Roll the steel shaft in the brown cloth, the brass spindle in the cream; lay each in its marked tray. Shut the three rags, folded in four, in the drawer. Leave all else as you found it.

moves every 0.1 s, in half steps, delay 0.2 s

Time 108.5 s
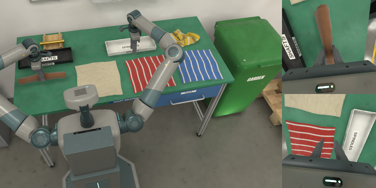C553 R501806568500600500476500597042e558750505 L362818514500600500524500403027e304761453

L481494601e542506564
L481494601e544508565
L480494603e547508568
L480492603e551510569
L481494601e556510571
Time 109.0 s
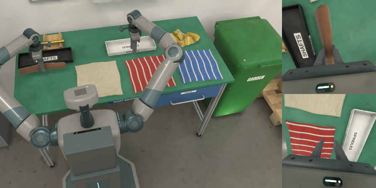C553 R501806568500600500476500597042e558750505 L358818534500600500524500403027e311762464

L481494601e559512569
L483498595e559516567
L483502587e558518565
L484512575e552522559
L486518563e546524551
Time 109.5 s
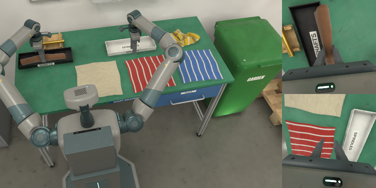C553 R501806568500600500476500597042e558750505 L354818555501600500524500403027e321764477

L489524551e537526544
L491526539e529526536
L494528527e521522527
L495528517
L498526508
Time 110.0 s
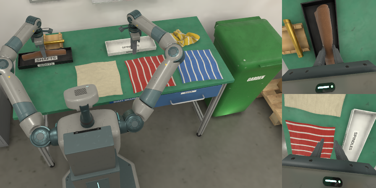C553 R502806568500600500476500597042e558750505 L352823568500600500524500403027e328768486

L498522501
L498516499
L501508498
L501502498
hold
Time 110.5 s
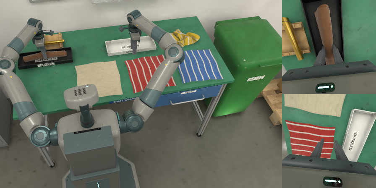C553 R502806568500600500476500597042e558750505 L351829570500600500524500403027e329771488

hold
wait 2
L501496496
L501498496
L501502496
L501506498
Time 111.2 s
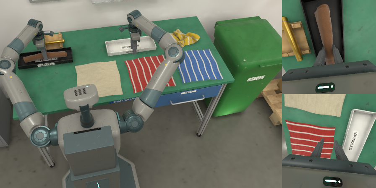C553 R502806568500600500476500597042e558750505 L351830570500600500524500403027e329772488

L499508498
L499508498
L499506496
L501502496
L501500496
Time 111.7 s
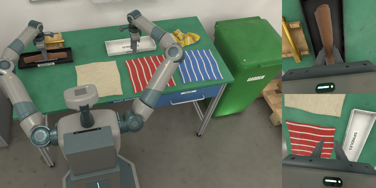C553 R502806568500600500476500597042e558750505 L351833570500600500524500403027e328773488

L501498498
L501500498
L501500498
L501500496
L501502498
L499494498
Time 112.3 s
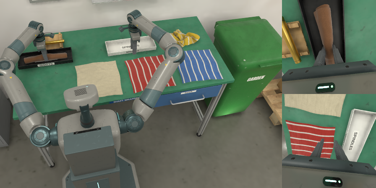C553 R502806568500600500476500597042e558750505 L351834570500600500524500403027e328774488

hold
hold
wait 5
L501496496500500500507
hold
L501500496500500500510
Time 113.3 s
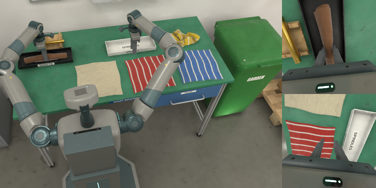C553 R502806568500600500476500597042e558750505 L351834570500600500524500403027e328774488

hold
L499498498500500500497
hold
L499500498
hold
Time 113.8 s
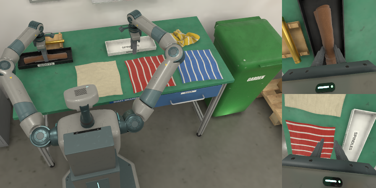C553 R502806568500600500476500597042e558750505 L351834570500600500524500403034e328774488

L501502498500500500509
hold
hold
hold
L499498498500500500510
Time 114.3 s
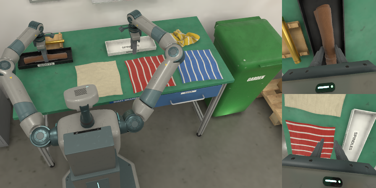C553 R502806568500600500476500597042e558750505 L351834570500600500524500403043e328774488

hold
hold
hold
L501498498500500500510
hold
hold
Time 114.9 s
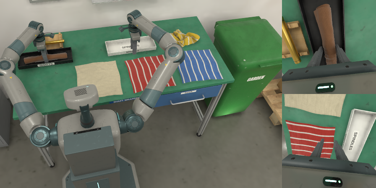C553 R502806568500600500476500597042e558750505 L351834570500600500524500403063e328774488

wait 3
L499492496
L499486496
L499476498
L501466498
L501456498
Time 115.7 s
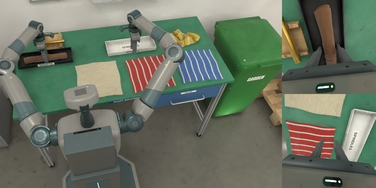C553 R502806568500600500476500597042e558750505 L351833570500600500524500403063e328774488

L501448498
L499446498
L499450498
L499460498
L499472498
